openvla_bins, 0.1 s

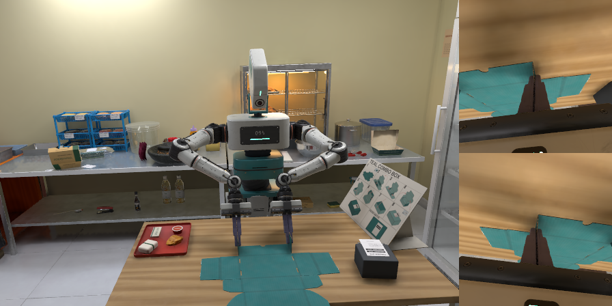R 35 377 1348, 5 94 -33, 100 -4 2, 1. L 251 367 1353, 5 95 -32, 100 -4 2, 1. Base. Camera 768, -3 -96 -27

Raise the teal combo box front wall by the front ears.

130 124 133 139 127 128 0 130 125 134 139 127 128 0 128 128 128
